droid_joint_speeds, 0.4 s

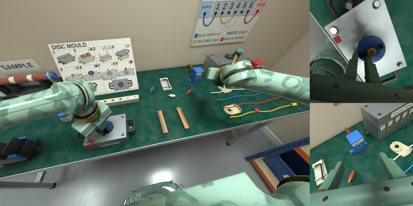R joints 77 75 -72 129 54 -93 -69, 553 -389 172, 76 -32 -56, -39 -92 -1, 77. L joints 88 42 -83 127 118 -115 -10, 401 148 85, 0 0 -100, 74 -67 0, 16. Torso joints 239. Base. Head -12 51. Camera 184 -16 487, 62 -13 -78, -21 -98 0

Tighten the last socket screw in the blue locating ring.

[0.00, 0.00, 0.00, 0.00, 0.00, 0.00, 0.00, 0.30, -0.19, 0.01, 0.21, 0.02, 0.06, -0.22, -1.17, 1.00, 0.000, 0.000, 0.000, 0.000, 0.00, 0.00]
